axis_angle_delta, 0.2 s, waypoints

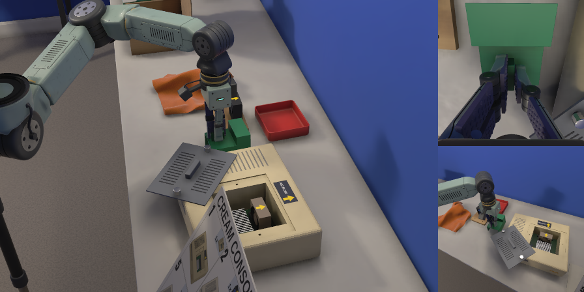R 684 13 852, 0 1 -100, 3 -100 -1, 7. Camera 436 -1158 1706, 17 78 -60, 97 -24 -4

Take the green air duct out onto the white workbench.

position: 0.0 0.0 -1.2; rotation: -0.72 -0.69 0.04 0.3; gripper: 0.0
